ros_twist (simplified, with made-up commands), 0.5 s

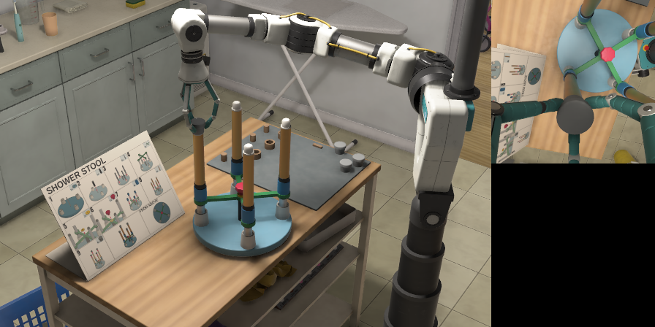R 674 -115 384, -4 4 -100, -69 72 6, 30, tips 0 -19 197, 19 12 198, -19 12 198. Base. Camera 316 1627 1383, 10 -84 -54, -99 -12 0

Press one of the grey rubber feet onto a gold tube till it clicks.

twist: {linear: {x: 0.000, y: 0.002, z: -0.001}, angular: {x: 0.00, y: 0.00, z: 0.00}}
gripper: {position: 0.000}
thumb: {thumb_x: 0.000, thumb_y: -0.055, thumb_z: 0.026}
index: {index_x: 0.068, index_y: 0.042, index_z: 0.046}
middle: {middle_x: -0.069, middle_y: 0.043, middle_z: 0.047}
cmd_vel: {linear: {x: 0.000, y: 0.000}, angular: {z: 0.000}}
